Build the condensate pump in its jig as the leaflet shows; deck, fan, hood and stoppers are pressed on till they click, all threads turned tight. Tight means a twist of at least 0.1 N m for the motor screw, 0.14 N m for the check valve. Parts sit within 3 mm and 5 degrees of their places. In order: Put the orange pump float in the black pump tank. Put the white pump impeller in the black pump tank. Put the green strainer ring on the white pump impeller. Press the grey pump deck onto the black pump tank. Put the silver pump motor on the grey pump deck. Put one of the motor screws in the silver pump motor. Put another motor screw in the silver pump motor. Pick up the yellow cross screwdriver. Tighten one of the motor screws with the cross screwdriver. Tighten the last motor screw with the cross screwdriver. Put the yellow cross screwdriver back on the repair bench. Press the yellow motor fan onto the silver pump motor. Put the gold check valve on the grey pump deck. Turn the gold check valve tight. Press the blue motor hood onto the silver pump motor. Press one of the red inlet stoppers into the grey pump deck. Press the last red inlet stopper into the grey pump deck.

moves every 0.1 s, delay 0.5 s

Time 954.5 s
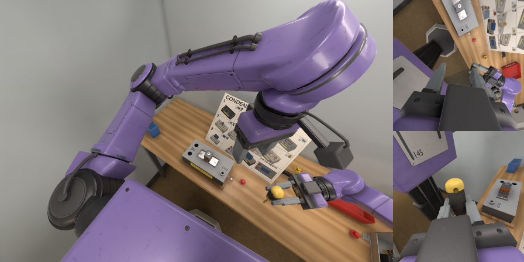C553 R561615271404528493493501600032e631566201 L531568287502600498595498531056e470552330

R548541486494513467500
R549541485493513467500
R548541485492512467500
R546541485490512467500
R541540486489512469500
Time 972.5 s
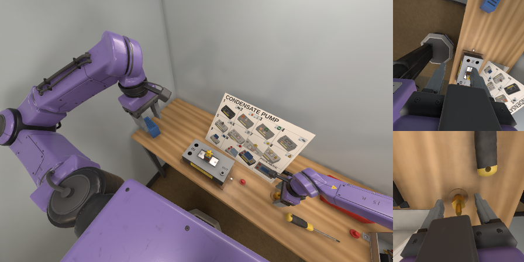C553 R595665281500600500453500412070e628557225 L462585323502600500552499585056e388566303

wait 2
R498487500500496500500
R495475502500489500500
R481467507500473500500
R466469511500457500500
R452473515499446500500
R447478518499443500500
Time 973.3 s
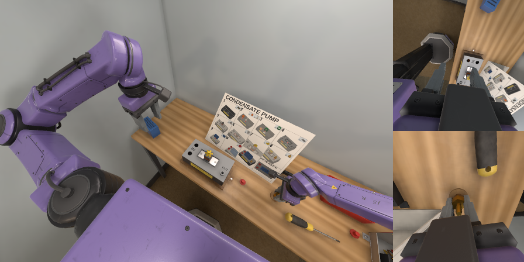C553 R595665281500600500453500412025e628557225 L462585323502600500552499585056e388566303

R445482519500442500500
R445483519500441501500
R444484518500441501500
R444484519500441501500
R443484519500441501500
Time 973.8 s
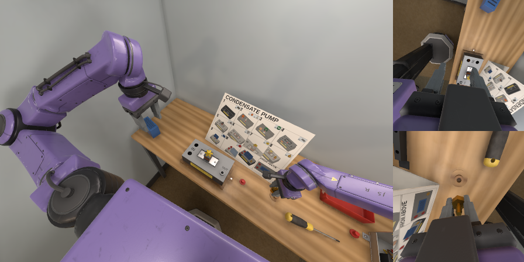C553 R584653285500600500501500400025e624549230 L462585323502600500552499585056e388566303

R444485519500441501500
R446489518500443501500
R450494517500447501500
R462502513500458501500
R475509509501471501500
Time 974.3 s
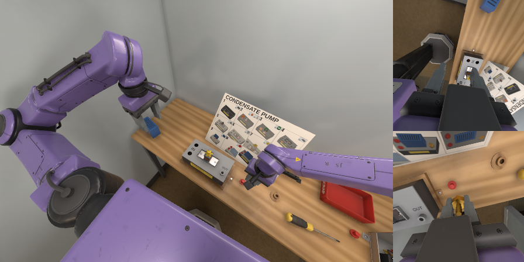C553 R558645294501600500582499443025e611542249 L462585323502600500552499585056e388566303

R489508504501484501500
R497504502
hold
hold
hold
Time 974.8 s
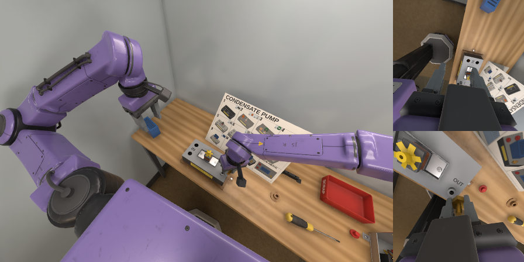C553 R534641301500600499596500528025e595542264 L462585323502600500552499585056e388566303

R500502499
R500504498501500500500
R500506498
R500507499
R500507500
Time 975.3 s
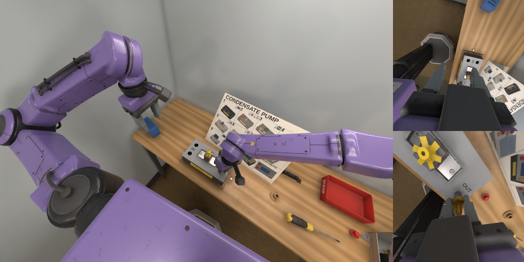C553 R531643303500600500591500541025e593544266 L462585323502600500552499585056e388566303

R500507500
hold
hold
hold
R500501500500522500500
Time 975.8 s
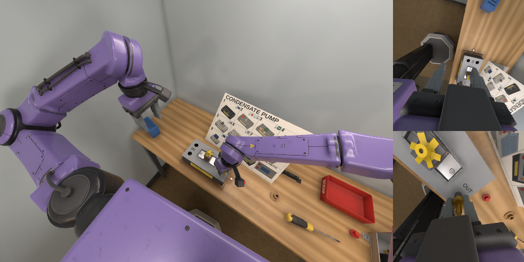C553 R531645302500600501591500541025e593545266 L462585323502600500552499585056e388566303

R500501500500545500500
R500501500500559500500e500502501
R500501500500561501500
R500501500500562501500
R501501500500562501500
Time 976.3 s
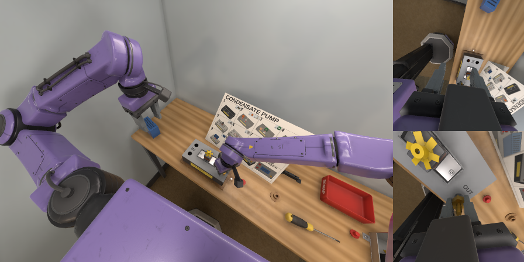C553 R531647302500600501591500541025e593546267 L462585323502600500552499585056e388566303

R501501500500562501500e501502500
R501501499500562501500
R501501499500561501500
R501501499501561501500
R501501499501562501500
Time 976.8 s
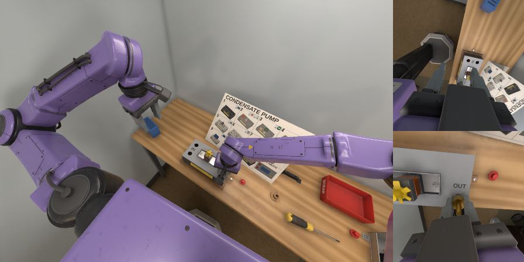C553 R531647302500600501591500458025e593547267 L462585323502600500552499585056e388566303

R501501499501562501500
R501501499501562501500
R501501499501562501500
R501501499501562501500
R500501499501561501500
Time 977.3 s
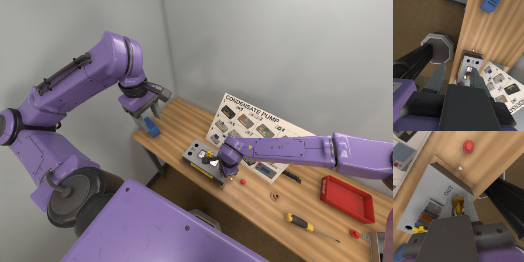C553 R532647302501600500514500401025e594548267 L462585323502600500552499585056e388566303

R500501499501561501500
R500501499500562501500
R500501499500562501500e504505499
R500501499500562501500
R500501499500561501500
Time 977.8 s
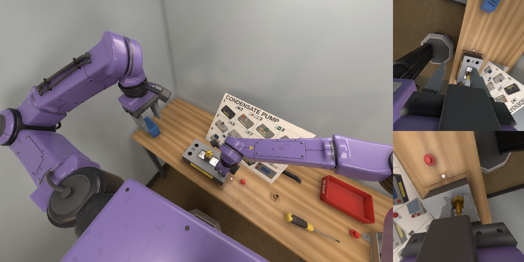C553 R532647302500600501424501435025e596551267 L462585323502600500552499585056e388566303

R500501499501561501500
R500501499501562501500
R500501499501562501500
R500501499501562501500
R500501499501561501500
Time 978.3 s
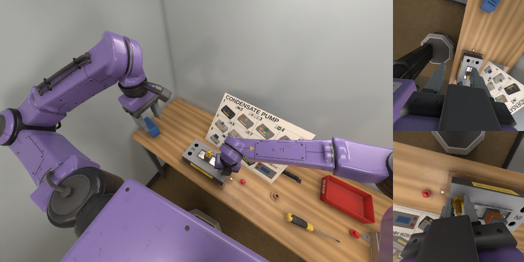C553 R531647302500600501404500529025e597554267 L462585323502600500552499585056e388566303

R500501499501561501500
R500501499501558501500
R500501499501540501500
hold
hold
